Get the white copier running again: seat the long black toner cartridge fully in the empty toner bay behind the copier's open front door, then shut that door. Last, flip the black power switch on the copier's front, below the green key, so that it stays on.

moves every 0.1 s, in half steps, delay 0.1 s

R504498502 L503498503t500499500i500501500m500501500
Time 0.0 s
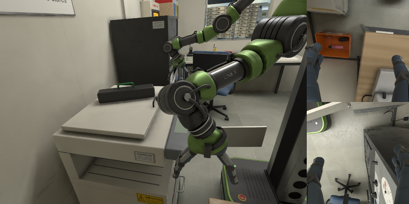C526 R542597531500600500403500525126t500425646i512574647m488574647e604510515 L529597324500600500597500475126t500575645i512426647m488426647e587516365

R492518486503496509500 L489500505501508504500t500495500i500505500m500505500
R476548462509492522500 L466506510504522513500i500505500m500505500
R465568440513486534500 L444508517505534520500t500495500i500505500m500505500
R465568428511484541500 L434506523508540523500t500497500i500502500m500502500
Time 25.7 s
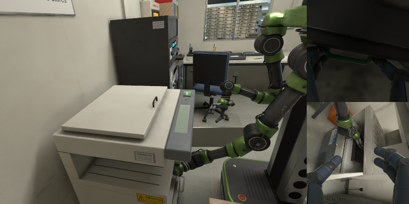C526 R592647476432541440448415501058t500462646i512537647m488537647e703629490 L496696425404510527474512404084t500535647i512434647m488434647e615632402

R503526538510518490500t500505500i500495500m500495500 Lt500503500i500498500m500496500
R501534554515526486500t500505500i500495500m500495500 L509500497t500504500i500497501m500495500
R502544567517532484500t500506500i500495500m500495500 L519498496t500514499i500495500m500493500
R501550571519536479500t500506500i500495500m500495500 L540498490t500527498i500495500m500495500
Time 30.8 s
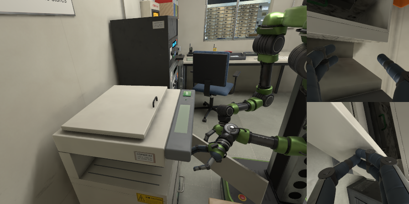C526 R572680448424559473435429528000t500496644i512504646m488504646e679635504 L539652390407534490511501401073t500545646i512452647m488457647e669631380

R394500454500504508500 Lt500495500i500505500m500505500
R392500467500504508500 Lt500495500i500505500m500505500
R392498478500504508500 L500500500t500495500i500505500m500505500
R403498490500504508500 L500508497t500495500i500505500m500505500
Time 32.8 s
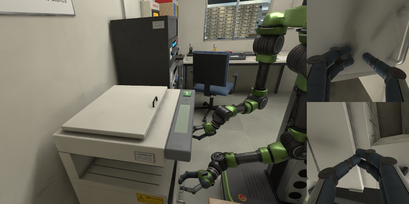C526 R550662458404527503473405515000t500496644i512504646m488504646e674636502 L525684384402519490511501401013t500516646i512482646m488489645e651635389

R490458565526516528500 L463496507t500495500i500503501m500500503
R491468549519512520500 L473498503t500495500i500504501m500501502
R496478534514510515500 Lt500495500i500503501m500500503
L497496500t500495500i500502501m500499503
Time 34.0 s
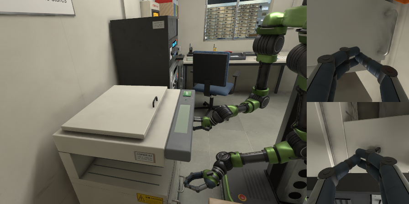C526 R548654470402509516491400501000t500496644i512504646m488504646e677635503 L533682381402519490511501401000t500502644i512496645m488497646e662633387

Lt500496498i500502499m500504498
Lt500501500i500498500m500499500
Lt500501500i500498500
Lm500501500
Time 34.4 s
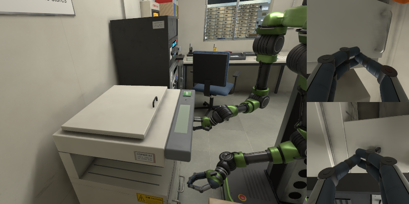C526 R548655470402509516491400502000t500496644i512504646m488504646e677635503 L535682381402519490511501401000t500504644i512494646m488496646e663633386

hold
Li500501500
hold
L501498499
hold
hold
hold
hold
hold
hold
hold
L501500501
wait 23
R494496503 L507490499
R483496505 L513482496t500511504i500489504m500489504
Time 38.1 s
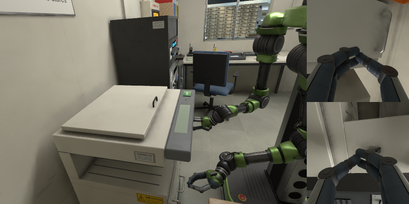C526 R548655470402509516491400502000t500496644i512504646m488504646e677635503 L535682381402519490511501401000t500504644i512495646m488496646e663633386

R470494509 L524466494t500535508i500464507m500469507
R464492509 L531454492t500558505i500441503m500435502
R466484510 L531456492t500555499i500452500m500447500
R471474508 L524464494t500541493i500461494m500462495
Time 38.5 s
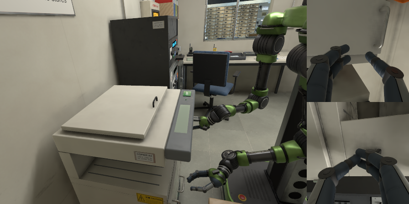C526 R543654471402509516491400502000t500496644i512504646m488504646e673636501 L539677380402519490511501401072t500544653i512454653m488455654e670631385

R483466505 L513480496t500522494m500481494
R491458503 L507490499
R493450501t500502499
R490442501500500503500t500502499i500502501 Li500498499
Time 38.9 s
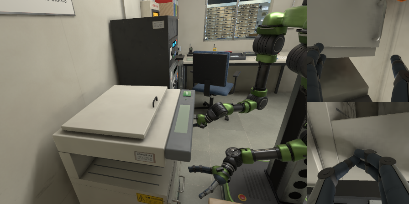C526 R541650472402510516490400501000t500494645i512500644m488500645e672636500 L541673379402519490511501401126t500575646i512427647m488428648e672630384

R489444502i500505502
R486456502
R487468501m500504502
Rt500504498i500508503m500506502 L500498500
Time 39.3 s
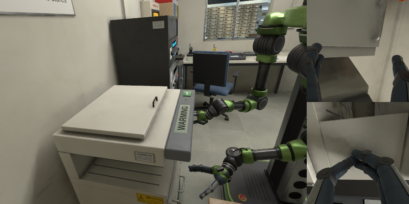C526 R541644472402510516490400501000t500492646i512495643m488498643e671636500 L541673379402519490511501401126t500576646i512426647m488427647e672630384

R492482500
R499492499
R514502495i500512505
R530510491t500504498i500512504
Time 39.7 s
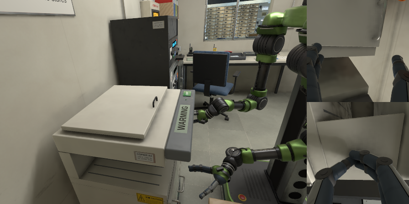C526 R541643472402509516491400501000t500492645i512494642m488500644e672636500 L541673379402519490511501401126t500576646i512426647m488427647e672630384

R546514487t500503499
R554518485i500506502
R548514487
R536508491
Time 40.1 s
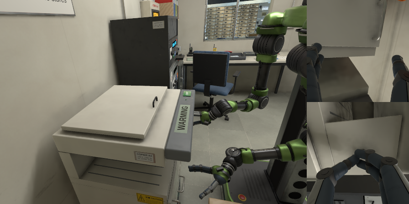C526 R548645470402509516492400501000t500494644i512504645m488503645e677635503 L541673379402519490511501401126t500576646i512426647m488427647e672630384

hold
hold
R503500500
hold
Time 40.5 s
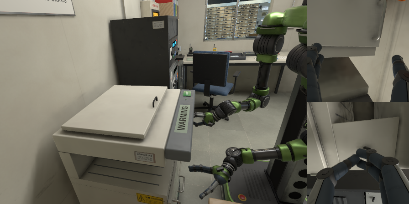C526 R552646469402509516492400501000t500494644i512505646m488503645e678635505 L541673379402519490511501401126t500576646i512426647m488427647e672630384

Ri500499500
hold
R508498500t500495503i500505503m500506503
R518498499t500471508i500527506m500528508
R535496497t500440505i500550506m500551506
R550494494t500438499i500556501m500557501
R562494493t500455493i500540497m500543496
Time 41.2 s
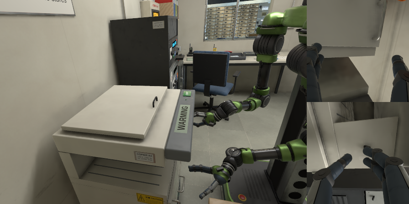C526 R555646469402509516491400501063t500456653i512537653m488536654e681635507 L541673379402519490511501401126t500576646i512426647m488427647e672630384

R570494492t500478493i500528493m500529493
R565494494i500515495
R553494495t500497499
R535496497m500503499
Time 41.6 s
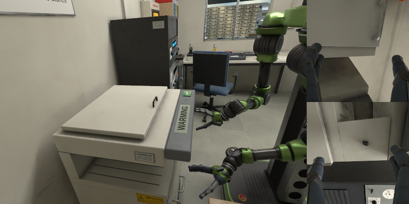C526 R566645468402509516491400501126t500424646i512572647m488572647e686633513 L541673379402519490511501401126t500576646i512426647m488427647e672630384

Rt500501500
Ri500499500
Ri500499500
R501500499
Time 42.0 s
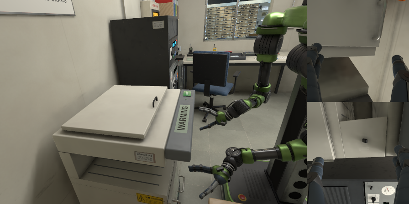C526 R569645467402509516492400501126t500425646i512573647m488574647e687633515 L541673379402519490511501401126t500576646i512426647m488427647e672630384

Ri500501500
Ri500501500
hold
hold
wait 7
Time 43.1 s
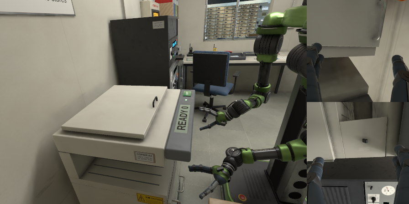C526 R569645467402509516492400501126t500425646i512574647m488574647e687633515 L541673379402519490511501401126t500576646i512426647m488427647e672630384

hold
hold
hold
hold
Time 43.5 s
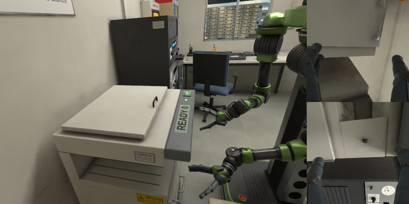C526 R569645467402509516492400501126t500425646i512574647m488574647e687633515 L541673379402519490511501401126t500576646i512426647m488427647e672630384

done
